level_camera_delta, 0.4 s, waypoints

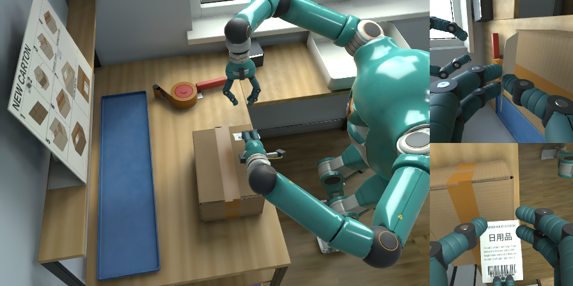R 72 882 804, 9 97 -23, 99 -7 9, 30, tips 0 -24 146, 12 23 147, -12 23 147. L 83 891 653, -8 48 87, 4 88 -48, 0, tips 0 9 145, 12 -6 146, -12 -6 147. Base. Camera 1144, -2 81 58, 100 2 0

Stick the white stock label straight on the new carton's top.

R494538463506496501501t500499499i500500500m500500500 L495556479494493500500t500498499i500502499m500502499
